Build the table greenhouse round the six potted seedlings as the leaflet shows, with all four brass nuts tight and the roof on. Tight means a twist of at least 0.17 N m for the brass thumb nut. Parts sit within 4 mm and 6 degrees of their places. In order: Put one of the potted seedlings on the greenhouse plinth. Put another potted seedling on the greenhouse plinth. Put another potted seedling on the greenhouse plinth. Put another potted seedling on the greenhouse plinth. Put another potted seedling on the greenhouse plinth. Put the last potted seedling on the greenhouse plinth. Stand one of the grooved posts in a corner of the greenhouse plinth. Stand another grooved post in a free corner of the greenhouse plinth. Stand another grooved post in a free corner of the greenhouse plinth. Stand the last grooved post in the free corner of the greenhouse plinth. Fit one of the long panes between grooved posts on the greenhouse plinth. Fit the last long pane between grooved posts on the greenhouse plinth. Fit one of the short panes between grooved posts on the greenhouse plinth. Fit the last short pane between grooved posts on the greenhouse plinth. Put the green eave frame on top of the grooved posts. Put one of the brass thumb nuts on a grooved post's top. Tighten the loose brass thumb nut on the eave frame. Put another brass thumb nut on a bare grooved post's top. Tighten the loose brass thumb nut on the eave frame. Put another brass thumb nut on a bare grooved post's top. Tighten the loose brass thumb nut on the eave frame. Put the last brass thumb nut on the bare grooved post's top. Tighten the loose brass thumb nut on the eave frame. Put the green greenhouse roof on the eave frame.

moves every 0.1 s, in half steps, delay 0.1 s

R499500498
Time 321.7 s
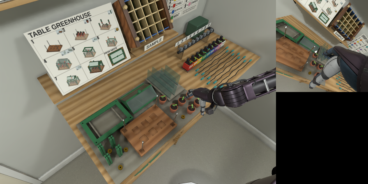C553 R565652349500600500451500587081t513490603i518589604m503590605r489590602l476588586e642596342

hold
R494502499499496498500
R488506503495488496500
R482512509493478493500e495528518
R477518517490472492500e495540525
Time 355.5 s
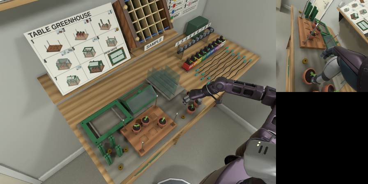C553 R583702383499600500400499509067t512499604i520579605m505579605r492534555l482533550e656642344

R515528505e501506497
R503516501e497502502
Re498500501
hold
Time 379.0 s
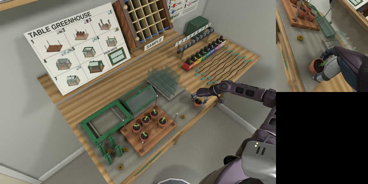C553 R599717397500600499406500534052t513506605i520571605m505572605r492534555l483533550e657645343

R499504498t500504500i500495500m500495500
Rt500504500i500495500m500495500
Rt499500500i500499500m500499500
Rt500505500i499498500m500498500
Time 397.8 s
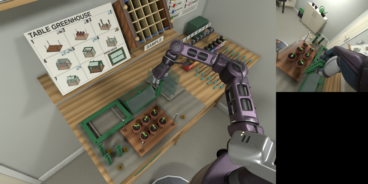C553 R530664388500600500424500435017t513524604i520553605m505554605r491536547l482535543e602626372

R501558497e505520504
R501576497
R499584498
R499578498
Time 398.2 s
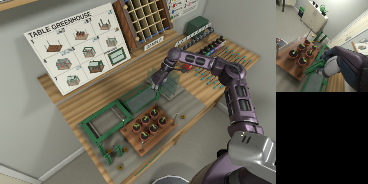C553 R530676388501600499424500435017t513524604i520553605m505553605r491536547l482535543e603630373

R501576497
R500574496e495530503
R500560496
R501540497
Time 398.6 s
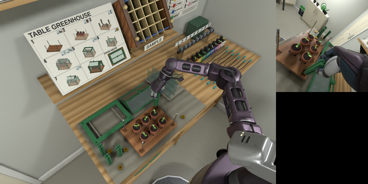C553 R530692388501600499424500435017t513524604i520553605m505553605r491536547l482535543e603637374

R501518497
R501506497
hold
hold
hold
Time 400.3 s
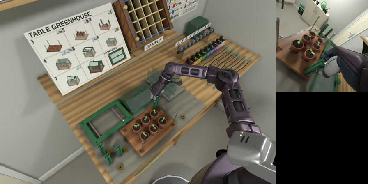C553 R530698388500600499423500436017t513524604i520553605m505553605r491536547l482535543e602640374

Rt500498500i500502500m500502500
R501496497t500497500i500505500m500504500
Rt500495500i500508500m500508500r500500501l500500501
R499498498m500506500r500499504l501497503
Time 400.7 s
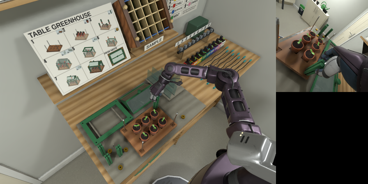C553 R530698388500600499423500436022t513521605i520555605m505555605r491536547l482535543e602640374

Rt500498500r500499503l500499503
R499494498t500496500i500504500m500505500r500499505l501498504
R501472497i500504500r500499504
R500446496r500499504l501499503
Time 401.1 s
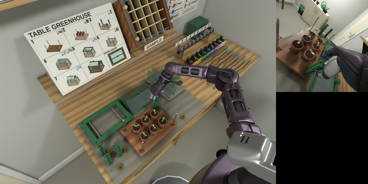C553 R530697388500600499423500436032t513517605i520562606m505562605r491535551l482534546e602640374

R494424487r500500502e503462498
R483414473
R463436445r500500501l500500501
R446468418
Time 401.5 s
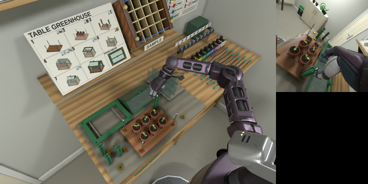C553 R529684386500600500423500436038t513514605i520565606m505565605r491534555l482533549e603634373

R435488406500498500500e470480498
R433494403e460478497
R433494403e450480496
R435496402e446482494
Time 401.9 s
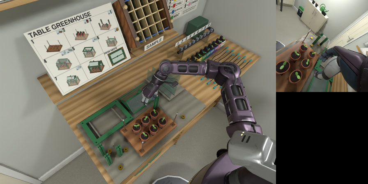C553 R518680372500600500424500435039t513514605i520565606m505565605r492534556l482533550e597629373

R432498401e437480490
R433500403e432480486
R435502402e427482482
R434504400501498502500e421484477
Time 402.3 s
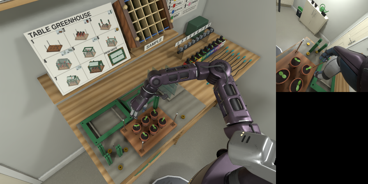C553 R503679350501600500424500435039t513514605i520565606m505565605r492534556l482533550e584625371

R435510402e418488472
R434516404e416488466
R438528407498498501500e416494461
R441538412
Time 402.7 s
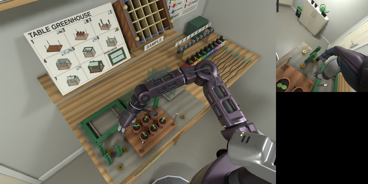C553 R490681331501600500424501434039t513514605i520565606m505565605r492534556l482533550e567622366

R455550434
R471552459
R488542481
R498526494
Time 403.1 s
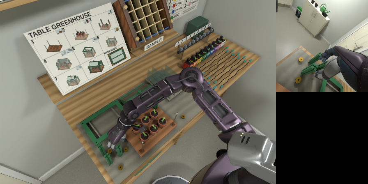C553 R480690318501600500425500434039t513514605i520565606m505565605r492534556l482533550e554625359

hold
hold
hold
R499500498
hold
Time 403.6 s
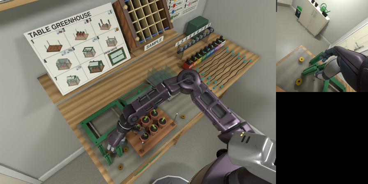C553 R480694317500600500425500434039t513514605i520565606m505565605r492534556l482533550e552626359

R499506498500502500500t500505500i500494500m500495500
R500518500503504501500
R500530500503506501500t500505500i500494500m500495500
R500534500t500505500i500494500m500495500e492506495
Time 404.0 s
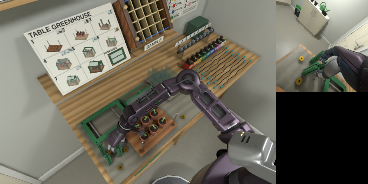C553 R480696318500600500424500435030t513518605i520560606m505561605r492534556l482533550e552627359

R499532498t500505500i500494500m500495500e493512497
R501524497t500505500i500494500m500495500e494514499
R501516497t500505500i500494500m500495500e498510501
Rt500500499i500499500m500495500e497504499
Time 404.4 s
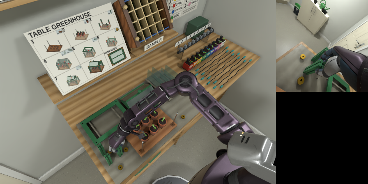C553 R479702318500600500423500436020t513522605i520554606m505555605r492534556l482533550e551629358

Rt500503499i500497499m500499499
Rt501509497i499495498m500498498r500500499l500500499
Rt501516496i499493498m500496498r500500497l500500498
Rt502517496i499492498m499494498l501500498
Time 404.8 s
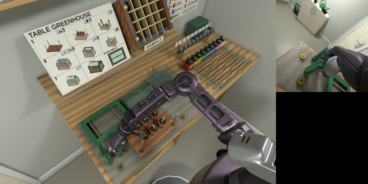C553 R480703318500600501423500436018t513523604i520553606m506554605r492534555l482533550e550629358

Ri499492497l501501498
R501498497t501514496i498491497m499493497r500500498l501501498
R501486497r500500498
R499468498r500500498l500500498
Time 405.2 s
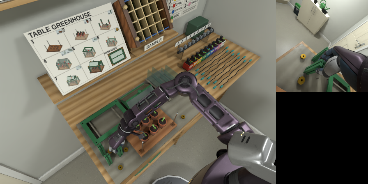C553 R480702318500600501423500436017t512524604i520553606m505554605r492534552l483533547e550629358

R499444498
R501424497m500494498r500500498l500500498e517460501
R501404497e519448497
R502392496e521446496
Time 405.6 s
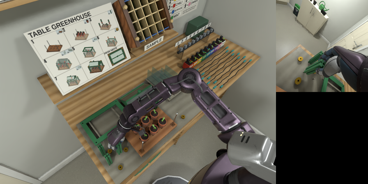C553 R480691318500600501423500436017t512524604i520553605m505554605r492534550l482533545e553624358

R510388501r500501498l500501499e528448499
R523394509e538454504
R544410524e557460516
R566430536e576470525
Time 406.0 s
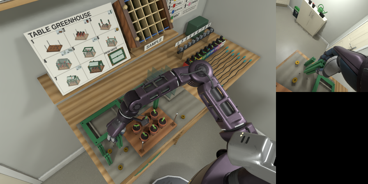C553 R483669319500600501423500436017t512524604i520553605m505554605r492535548l482534544e559614358

R583450544e590482533
R592464551e600494534
R594478551e602502530
R596486553e604510526
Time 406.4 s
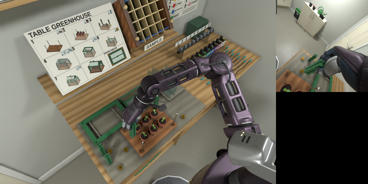C553 R499660329499600501423500436017t512524604i520553605m505554605r492535548l482534544e576609364

R596492553e606516520
R596496553e604524514
R596500553e604530510
R597500555e605536504
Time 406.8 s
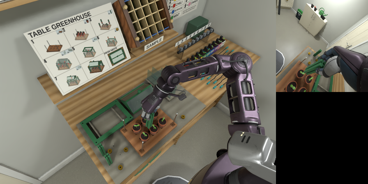C553 R519658340499600501423500436017t512524604i520553605m505554605r492535548l482534544e597612368

R597502555e599536496
R597502555e598538490
R597504555e592540484
R593506552e584540479
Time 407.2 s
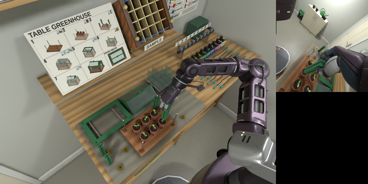C553 R538658351499600501423500436017t512524604i520553605m505554605r492535548l482534544e618619367

R580510544
R562510534
R537512521
R518510510
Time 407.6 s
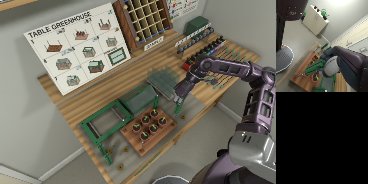C553 R553660359499600500423500436017t512524604i520553605m505554605r492535548l482534544e632627363

R505506504
R500502500
hold
hold
hold
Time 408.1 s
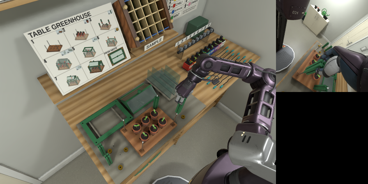C553 R555661360500600501423500436017t512524604i520553605m505554605r492535548l482534544e634628362

hold
R497500499
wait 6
R500500496
R498502494502504499500
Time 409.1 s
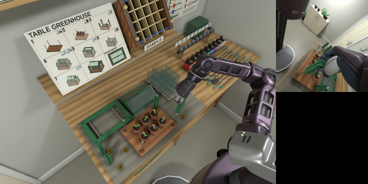C553 R555661360500600501423500436017t512524604i520553605m505554605r492535548l482534544e634628363

R498504494
R498506497
R499506498
R499506498
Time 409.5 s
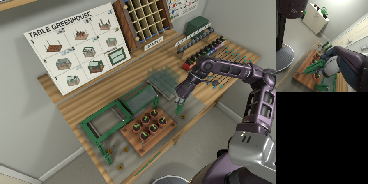C553 R555662360500600501422501437017t512524604i520553605m505554605r492535548l482534544e634629362

R499506498
R498508497
R498506497
hold
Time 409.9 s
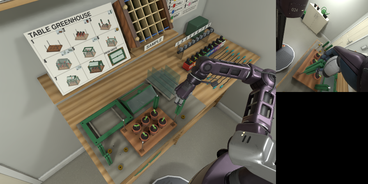C553 R555664360500600501422501437017t512524604i520553605m505554605r492535548l482534544e634629362

R499500498
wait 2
R499518498
R499538498
R499558498
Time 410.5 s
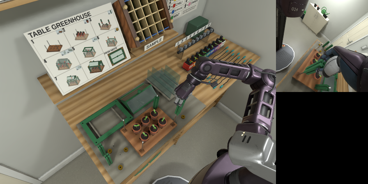C553 R555665360500600501422501437017t512524604i520553605m505554605r492535548l482534544e634630363

R499570498
R499578498e503516501
R499578498
R501576497
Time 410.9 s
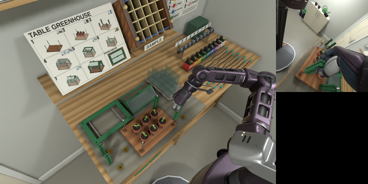C553 R555679360500600501422501437017t512524604i520553605m505554605r492535548l482534544e635633363

R501576497
R499560498
R499542498
R499520498
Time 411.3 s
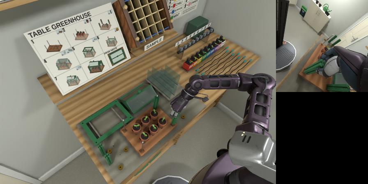C553 R555693360500600501422501437017t512524604i520553605m505554605r492535548l482534544e634637364

hold
hold
R498498497500502500500
hold
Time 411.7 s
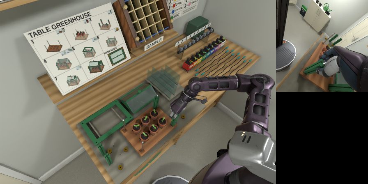C553 R555696360500600501422501438017t512524604i520553605m505554605r492535548l482534544e634638364

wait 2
R499500498
R499504498
R499506498
R499506498
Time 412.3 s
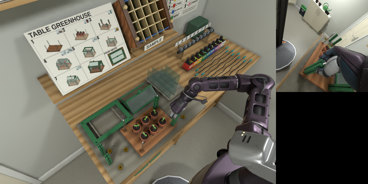C553 R554696360500600501421501438017t512524604i520553605m505554605r492535548l482534544e634638364

R499506498
R499506498
R499506498t503514496r500501499l500501499
hold
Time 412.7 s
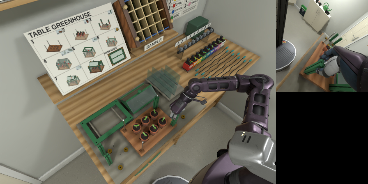C553 R555698360500600501421501438017t512524604i520553605m505554605r492535548l482534544e634638364

hold
hold
R499498498t501507498i500495499m500497499
Rt499500500i500499500m500500501
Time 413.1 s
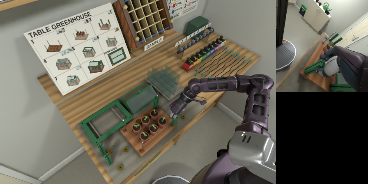C553 R555698360500600501421501438017t513524604i520553606m505554605r492536547l482535543e634638364

R499498498t500498500i500502500m500502500
Rt500496500i499504500m500504500
Rt500494500i500508500m500507500r500500501l500499502
Rt500496500m500505500r500497503
